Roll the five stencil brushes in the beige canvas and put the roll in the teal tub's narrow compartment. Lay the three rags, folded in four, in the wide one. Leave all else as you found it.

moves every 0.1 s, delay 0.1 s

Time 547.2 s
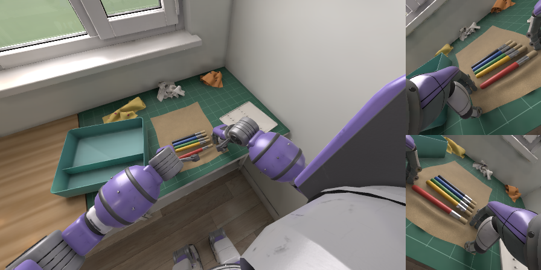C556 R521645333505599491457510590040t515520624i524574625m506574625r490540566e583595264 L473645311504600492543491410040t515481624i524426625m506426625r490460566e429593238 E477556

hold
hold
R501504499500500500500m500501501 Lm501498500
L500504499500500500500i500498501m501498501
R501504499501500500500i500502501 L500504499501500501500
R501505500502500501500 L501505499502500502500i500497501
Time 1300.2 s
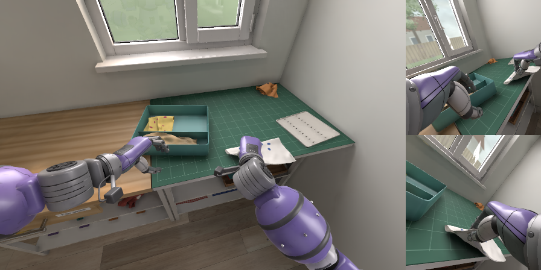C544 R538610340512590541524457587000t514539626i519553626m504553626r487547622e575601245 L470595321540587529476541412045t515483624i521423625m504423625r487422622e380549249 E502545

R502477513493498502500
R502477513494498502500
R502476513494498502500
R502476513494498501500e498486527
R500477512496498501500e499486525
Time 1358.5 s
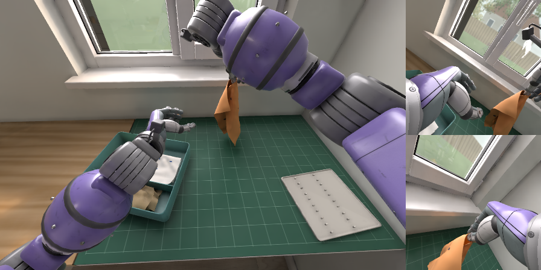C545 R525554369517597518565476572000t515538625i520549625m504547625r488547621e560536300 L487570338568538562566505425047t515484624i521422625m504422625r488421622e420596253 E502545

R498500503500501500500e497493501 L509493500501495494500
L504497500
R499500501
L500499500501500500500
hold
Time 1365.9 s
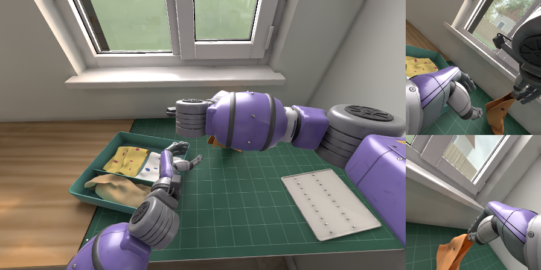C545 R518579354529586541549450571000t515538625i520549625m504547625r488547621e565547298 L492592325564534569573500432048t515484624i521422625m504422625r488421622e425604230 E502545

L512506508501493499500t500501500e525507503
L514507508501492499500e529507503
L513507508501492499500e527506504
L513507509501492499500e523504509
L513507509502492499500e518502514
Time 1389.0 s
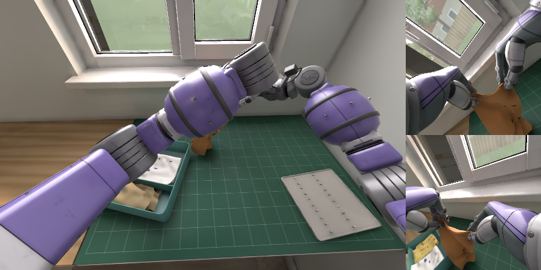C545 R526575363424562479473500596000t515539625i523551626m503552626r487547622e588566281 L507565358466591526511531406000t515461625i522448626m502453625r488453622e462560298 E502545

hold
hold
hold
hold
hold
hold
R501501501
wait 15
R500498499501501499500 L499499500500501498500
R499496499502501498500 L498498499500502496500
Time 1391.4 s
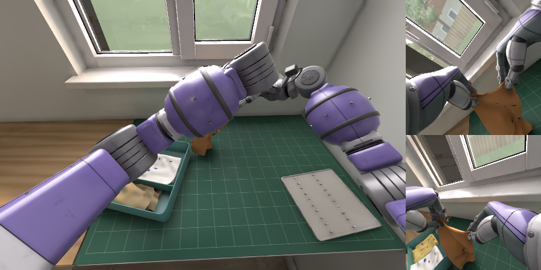C545 R526575363424562479473500596000t515539625i523551626m503552626r487547622e588566281 L507565358466591526511531406000t515461625i522448626m502453625r488453622e462560298 E502545

R499494498503502497500 L496497499500504493500
R498493497504502496500 L495496499501505491500
R498492497504503495500 L494496499501505490500
R498493497504502495500 L495496499500505490500
R498492498504502495500e508494498 L495496499500505490500
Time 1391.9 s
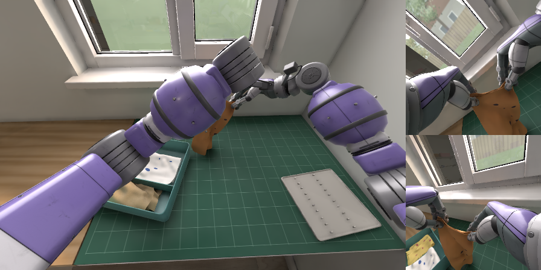C545 R526573362428567485476496597000t515539625i523551626m503552626r487547622e591565279 L506564358480594529508531405000t515461625i522448626m502453625r488453622e457564297 E502545

R498492498504502495500 L495497500500505490500
R498491497504503495500 L495496500501505490500e481504498
R498492497505503495500 L495496499501506490500e476499499
R497492497505503495500 L495496499500506490500e474497499
R497493497504502496500 L495497499500505489500e476499498
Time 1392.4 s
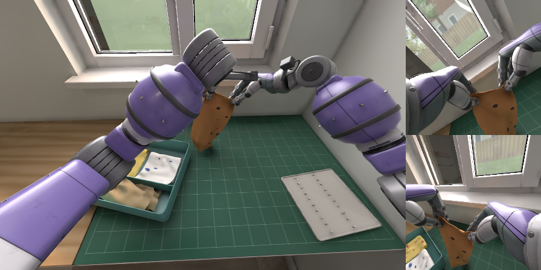C545 R525568361434574494480491598000t515539625i523551626m503552627r487547622e594562278 L504561357500595531504531405000t515461625i522448626m502453625r488453622e448566295 E502545

R497492497504502496500 L495496500500505489500e480502496
R498492497504502495500 L495497500500506490500e484507494
R497490497505503494500 L494495499500506490500e486509493
R497491497505503494500 L494496499500505490500e487510492
R496491497505503494500 L494495500501505489500e487509492
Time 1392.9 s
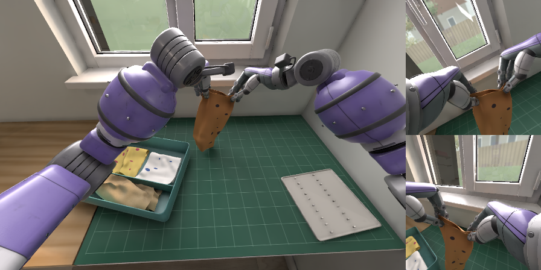C545 R524565360440580503483484597000t515539625i523551626m503552627r487547622e596560278 L502560357521593529500530405000t515461625i522448626m502453625r488453622e438568293 E502545

R496490497505503494500 L494496500501505490500
R495490496506503494500 L494496499500504492500
R495488496506504493500 L495495499500503494500
R494488495506504492500 L495494499
R493487495507504492500 L493493499500501499500
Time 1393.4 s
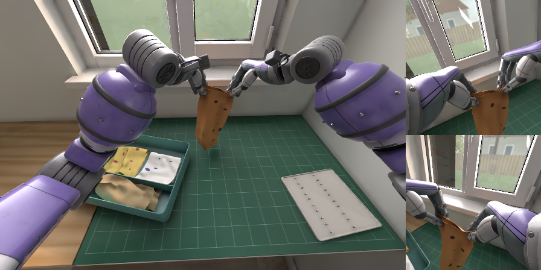C545 R522559359450586515487476596000t515539625i523551626m503552627r487547622e596558279 L500557357537588528498531405000t515461625i522448626m502453625r488453622e433572290 E502545

R491486496506503494500 L492491499
R490486496504503496500 L491489499500501500500
R488485496 L488486499
R486484497500502499500 L486485498500501500500
R485483497 L485484498500502500500
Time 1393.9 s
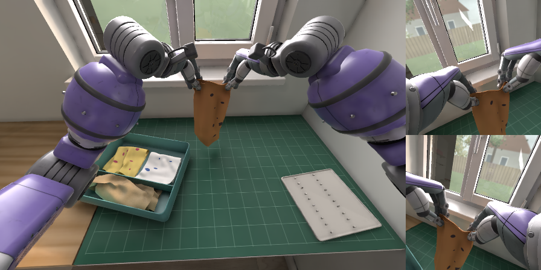C545 R518552357460588525490469595000t515539625i523551626m503552627r487547622e593555283 L495552356539588528497531405000t515461625i522448626m502453625r488453622e430570290 E502545

R485483497500501500500 L485483498
R485483497500501500500 L485482498500502500500
R485483497500502500500 L486483498
R488486497 L488487499500501500500
R492490498 L491490499500501500500
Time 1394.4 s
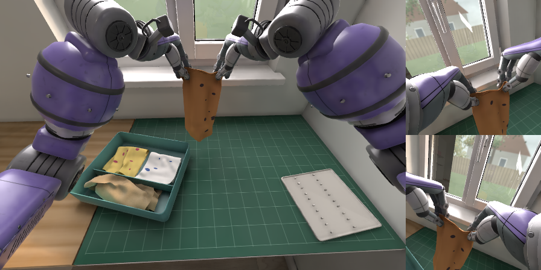C545 R510543355461588526493469595000t515539625i523551626m503552627r487547622e586550289 L488543355540588526494531405000t515461625i522448626m502453625r488453622e425565291 E502545

R496496499
L499498500
hold
hold
hold
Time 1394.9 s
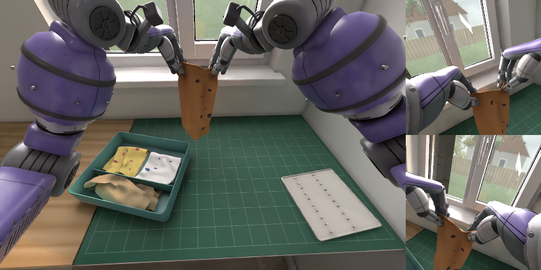C545 R508541355461588526493469595000t515539625i523551626m503552627r487547622e584549290 L486540354540588526493531405000t515461625i522448626m502453625r488453622e424563291 E502545

hold
hold
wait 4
B499501500
B497504498
B494508495
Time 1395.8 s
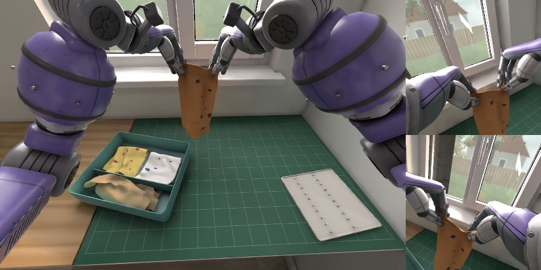C545 R508541355461588526493469595000t515539625i523551626m503552627r487547622e584549290 L486541354540588526493531405000t515461625i522448626m502453625r488453622e424563291 E502545

B490514492
B485520489
B481525485
B478529483
B476533481
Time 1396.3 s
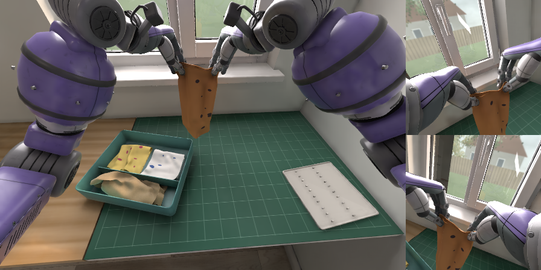C545 R511545354461588526493469595000t515539625i523551626m503552627r487547622e588553290 L489545354540588526493531405000t515461625i522448626m502453625r488453622e427568291 E502545

B474535480
B473537479
B472538478
B472539477
L499500500 B472538477
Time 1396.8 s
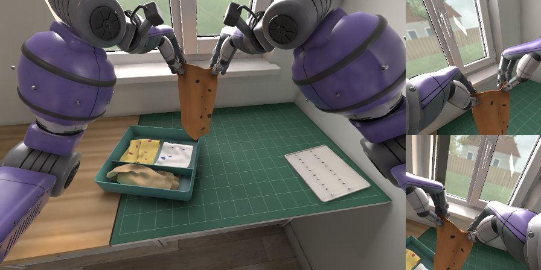C545 R510543351461588526494469595000t515539625i523551626m503552627r487547622e586551286 L488543351540588526492531405000t515461625i522448626m502453625r488453622e425566289 E502545

B473536479
B475533481
B479529483
B481526485
B485520488
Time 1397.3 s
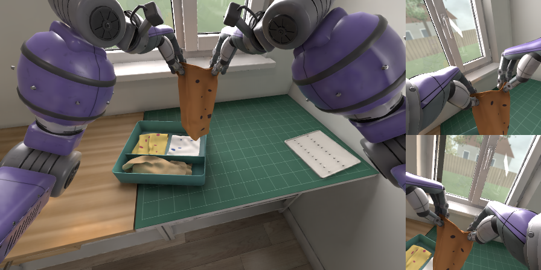C545 R505539353461588527495469595000t515539625i523551626m503552627r487547622e581547287 L483539353540588526491531405000t515461625i522448626m502453625r488453622e421562291 E502545

R501500501 B488515491
B493509494
B497504498
hold
hold
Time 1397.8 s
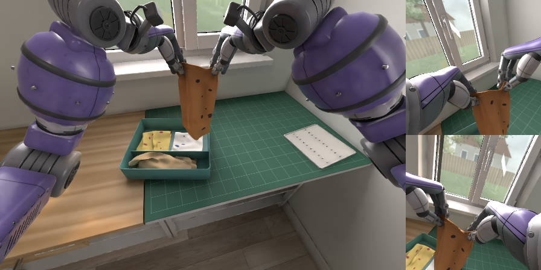C544 R508539353461588526494469595000t515539625i523551626m503552627r487547622e584547288 L486538353540588526492531405000t515461625i522448626m502453625r488453622e424562291 E502545

hold
hold
hold
hold
hold
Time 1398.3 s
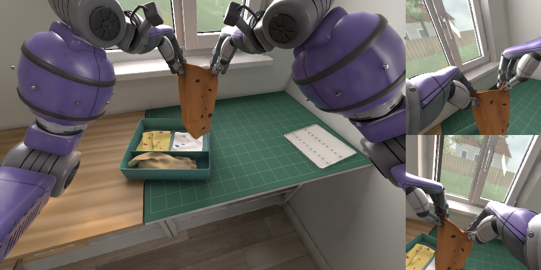C544 R508539353461588526494469595000t515539625i523551626m503552627r487547622e584547288 L486539353540588526492531405000t515461625i522448626m502453625r488453622e424562290 E502545

hold
hold
hold
hold
hold
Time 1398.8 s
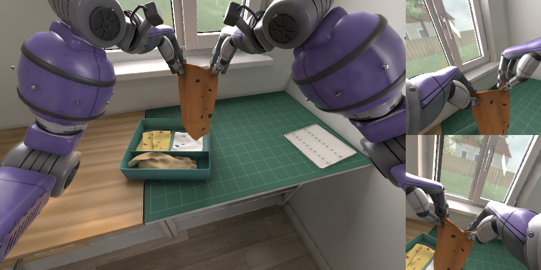C544 R508539353461588526494469595000t515539625i523551626m503552627r487547622e584547288 L486539353540588526492531405000t515461625i522448626m502453625r488453622e424562290 E502545

hold
hold
R500495486 L500495485
R500491479 L500491479
R500489511i497488495 L500490511
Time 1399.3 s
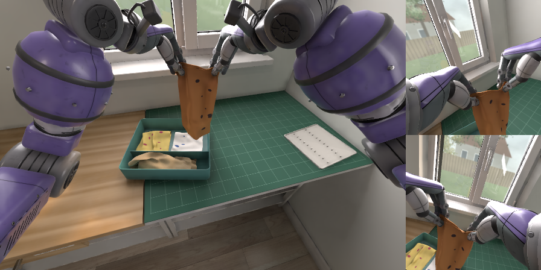C544 R508538350461588526494469595000t515539625i523551626m503552627r487547622e585547287 L486537349540588526492531405000t515461625i522448626m502453625r488453622e424561290 E502545

R500493544 L500493544
R500498511 L500497511
R500500461e514502492 L500499462
R500498483 L500498483
R500498536 L500498536
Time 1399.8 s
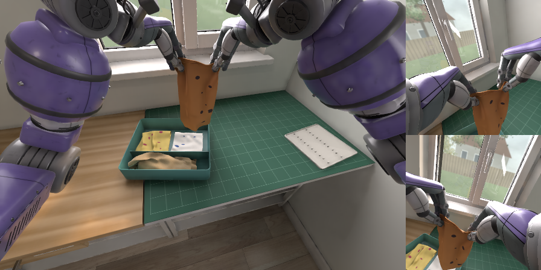C545 R508535347461588526494469595000t515539625i522551626m503552627r487547622e584545287 L486534347540588526492532405000t515461625i522448626m502453625r488453622e424560290 E502545

R500505522 L500505522
R500509471 L499508471
R500507465 L500507466
R500506499 L500507499
R500509520 L500509519
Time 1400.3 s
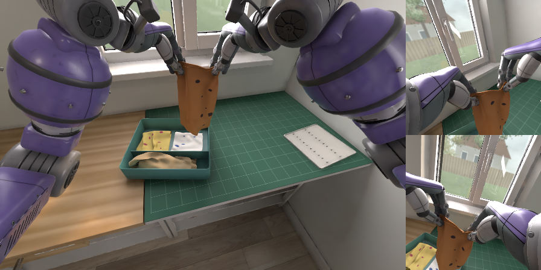C544 R508537349461588527494468595000t515539625i522551626m503552627r487547622e585547288 L486537349540588527492532406000t515461625i522448626m502453625r488453622e424562291 E502545

hold
hold
hold
L500499499
hold
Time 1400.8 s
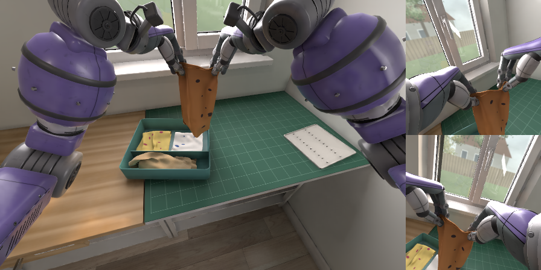C544 R508539353461588526494469595000t515539625i522551626m503552627r487547622e584548288 L486538353540588526492531405000t515461625i522448626m502453625r488453622e424562291 E502545

hold
hold
hold
L501500500
hold
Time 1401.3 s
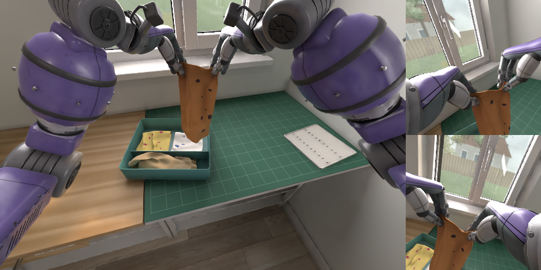C544 R508539353461588526494469595000t515539625i522551626m503552627r487547622e584548288 L486539353540588526492531405000t515461625i522448626m502453625r488453622e424562290 E502545

hold
hold
hold
hold
hold
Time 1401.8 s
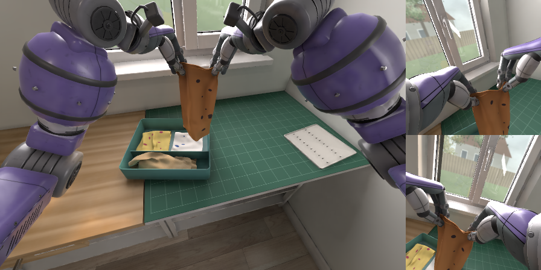C544 R508539353461588526494469595000t515539625i522551626m503552627r487547622e584548288 L486539353540588526492531405000t515461625i522448626m502453625r488453622e424562290 E502545

hold
hold
hold
hold
hold
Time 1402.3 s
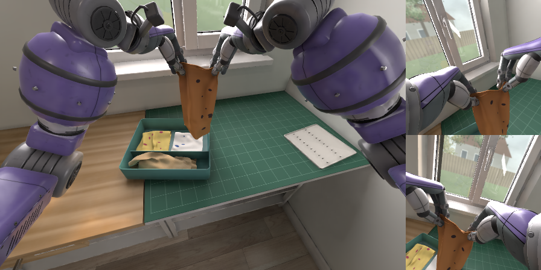C544 R508539353461588526494469595000t515539625i522551626m503552627r487547622e584548288 L486539353540588526492531405000t515461625i522448626m502453625r488453622e424562290 E502545

hold
hold
hold
R497500501 L497500501
R494501502 L494502502
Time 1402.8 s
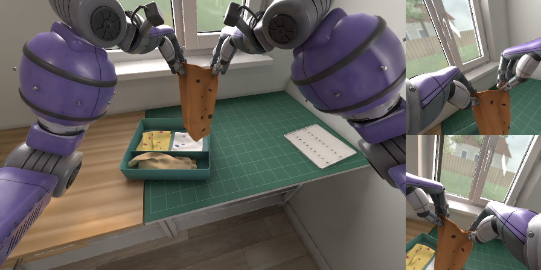C544 R508539353461588526494469595000t515539625i522551626m503552627r487547622e584548288 L486539353540588526492531405000t515461625i522448626m502453625r488453622e424562290 E502545

R490503504500500499500 L490504504
R488503505e492497505 L488505505
R487503505500501499500e491496505 L487504506
R487504505 L487504505
R486504505500501499500 L487505505
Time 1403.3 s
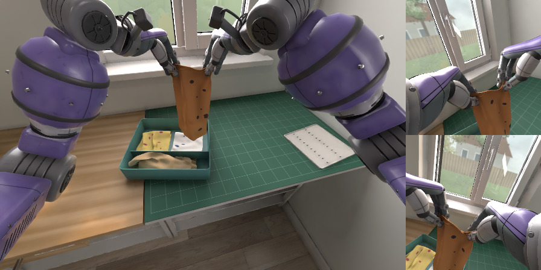C544 R503540355462589526494469595000t515539625i522551626m503552627r487547622e580547290 L481541355540588526492531405000t515461625i522448626m502453625r488453622e422563289 E502545

R487504505 L487506505
R487504505501500499500 L487505506
R488505504501500499500 L488506505
R492507503 L491508504
R494510503 L494511503
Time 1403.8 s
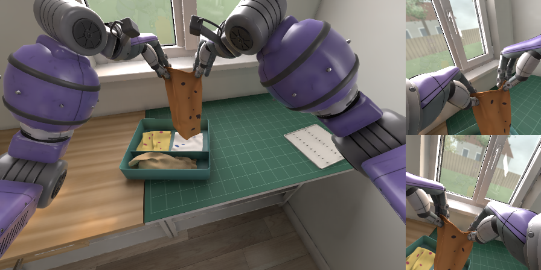C544 R496543358464589527494469595000t515539625i522551626m503552627r487547622e574547293 L474544358540588526492531405000t515461625i522448626m502453625r488453622e418564286 E502545

R497513502 L497513502
R499515501 L499515501
R500515501 L500514501
R500515501 L500515501
R500515502 L500515501
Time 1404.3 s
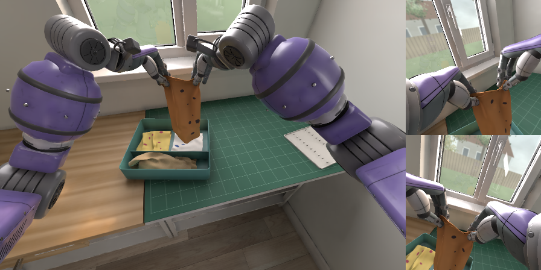C544 R495550359464589527494469595000t515539625i522551626m503552627r487547622e573551292 L473551359540588526492531405000t515461625i522448626m502453625r488453622e416568283 E502545

R500515502 L500515502
R500515502 L501515502
R500515503 L500515503
R500512505 L500512505
R501510507 L500510507
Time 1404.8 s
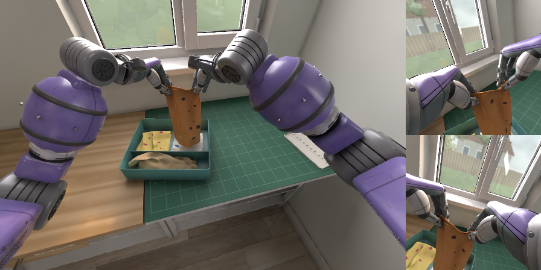C544 R495558360464589527494469595000t515539625i522551626m503552627r487547622e574555290 L473558360540588526492531405000t515461625i522448626m502453625r488453622e416572279 E502545

R500507510e499498502 L500507510
R500504512 L500504513
R500501514 L500502514
R500501514 L500501514
R500501512 L501501512
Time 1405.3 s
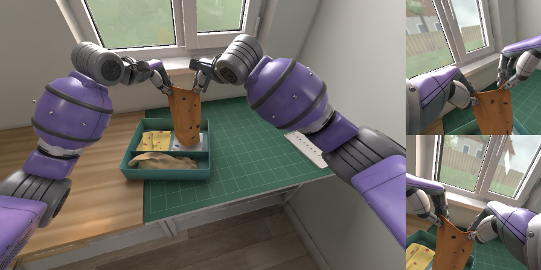C544 R495560366464589527494469595000t515539625i522551626m503552627r487547622e572555291 L473561366540588526492531405000t515461625i522448626m502453625r488453622e418572281 E502545

R501501509 L501501508
L500500504
hold
hold
hold
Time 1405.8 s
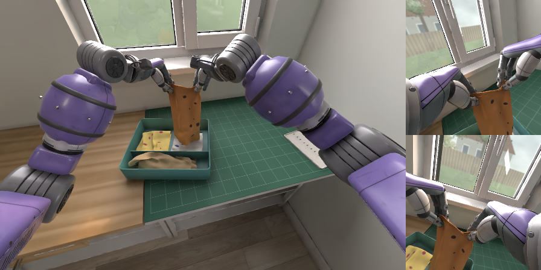C544 R495560369464589527494469595000t515539625i522551626m503552627r487547622e571554291 L473561369540588526492531405000t515461625i522448626m502453625r488453622e420571282 E502545

hold
hold
hold
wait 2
R500501502 L500502501
R500502503 L500503503
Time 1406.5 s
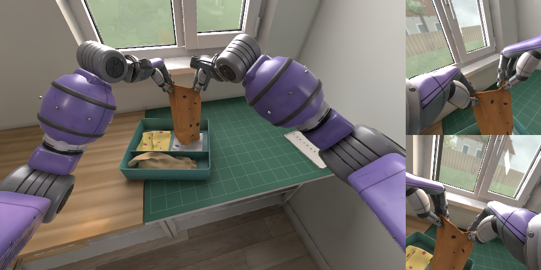C544 R495560369464589527494469595000t515539625i522551626m503552627r487547622e571554291 L473561369540588526492531405000t515461625i522448626m502453625r488453622e420571282 E502545

R500503505 L500505505
R500504507 L500505507
R500504509 L501504509
R501502510 L501502510
R502501510 L502502510
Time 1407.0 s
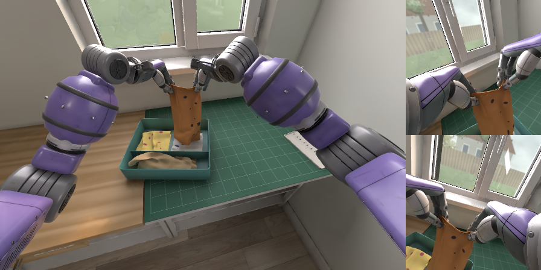C544 R495562372464589527494469595000t515539625i522551626m503552627r487547622e570554292 L473563372540588526492531405000t515461625i522448626m502453625r488453622e421571283 E502545

R501501510 L502502510
R501502510 L501502510
R501502510 L501501510
R501502510 L501501510
R501501510 L501502510
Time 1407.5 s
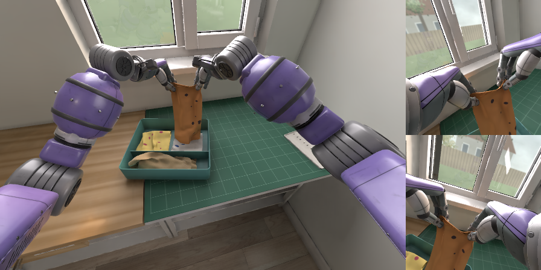C544 R496563377464589527494469595000t515539625i522551626m503552627r487547622e568553293 L474564377540588526492531405000t515461625i522448626m502453625r488453622e423569285 E502545

R501501508 L501502508
R501500505 L501500505
R500500503 L500500503
hold
hold
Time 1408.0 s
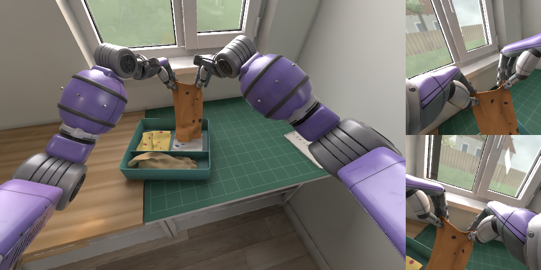C544 R496563381464589527494469595000t515539625i522551626m503552627r487547622e566552293 L474565381540588526492531405000t515461625i522448626m502453625r488453622e425568287 E502545

hold
hold
hold
R501500500
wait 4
R500497500 L499497500
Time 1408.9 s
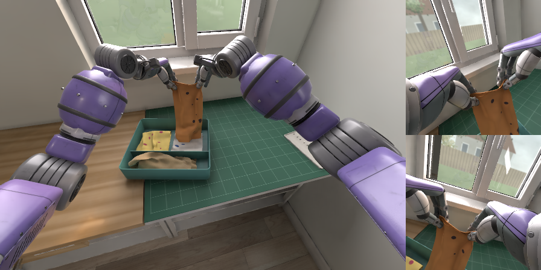C544 R497563381464589527494469595000t515539625i522551626m503552627r487547622e566552293 L474565381540588526492531405000t515461625i522448626m502453625r488453622e425568287 E502545

R500493501 L499493501
R499488501 L499487501
R499485501 L500484501
R499484500 L499483500
R500485498 L499485498
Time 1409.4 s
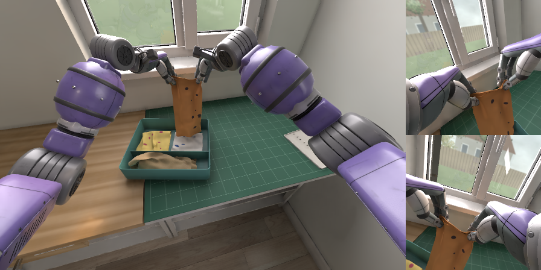C544 R496558381464589527494469595000t515539625i522551626m503552627r487547622e565550294 L474559381540588526492531405000t515461625i522448626m502453625r488453622e425566289 E502545

R499487495 L499486495
R499490492e505493500 L499489492
R499492488e507496499 L499491488
R499492485 L499493486
R499495484 L499495484
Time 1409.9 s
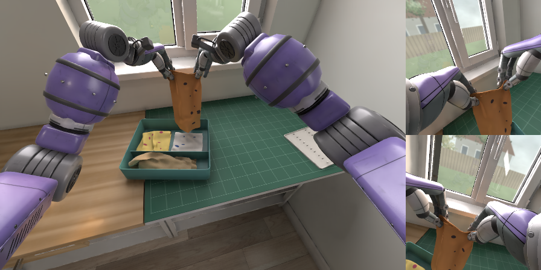C544 R496553377464589527494469595000t515539625i522551626m503552627r487547622e567547295 L474554377540588526492531405000t515461625i522448626m502453625r488453622e424564289 E502545

R499495484 L499495484e490501495
R500497483 L500497483499500500500
R500498483 L500499483
R500500483 L500500483
R500502483 L499501482
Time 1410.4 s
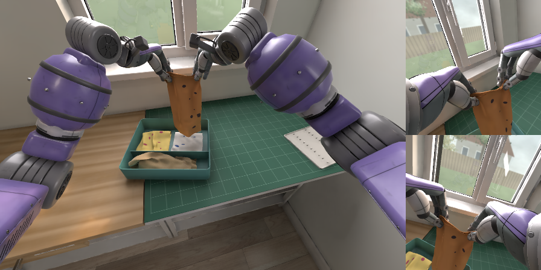C544 R496550368464589527494469595000t515539625i522551626m503552627r487547622e570549293 L473552369540588525493531405000t515461625i522448626m502453625r488453622e420565286 E502545

R499502483 L499502482
R499502483 L500502483
R500503483 L500502483
R500503483 L500502483
R500501486 L500502487
